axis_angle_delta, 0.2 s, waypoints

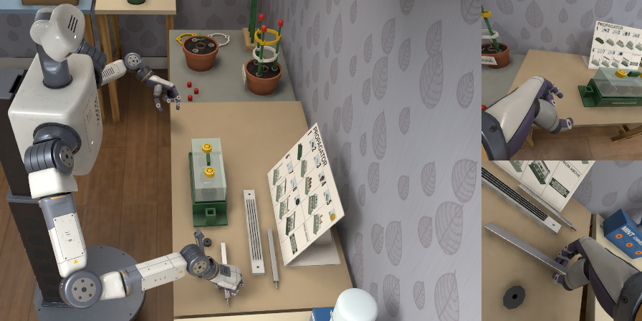R 557 -282 796, 0 7 -100, 99 13 1, 20, tips 15 27 124, 24 62 126, 6 61 125, -10 40 66, -21 40 59. L 299 421 921, 24 -67 -71, -94 -34 0, 33, tips 15 -14 124, 15 -80 125, 6 -44 75, -10 -40 66, -21 -39 60. Camera 522 -1214 2295, 3 71 -71, 100 2 7

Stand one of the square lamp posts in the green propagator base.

right position: 0.0 0.0 0.1; rotation: -0.10 0.14 -0.99 0.7; gripper: 1.2; thumb: 0.0 0.4 0.0; index: 0.0 -0.5 0.0; middle: 0.0 -0.5 0.0; ring: 0.0 0.0 0.0; little: 0.1 0.0 0.0
left position: 0.0 -0.1 0.0; gripper: 3.2; thumb: 0.0 0.0 0.0; index: 0.0 0.0 0.0; middle: 0.0 0.0 0.0; ring: 0.0 0.0 0.0; little: -0.1 0.0 -0.1
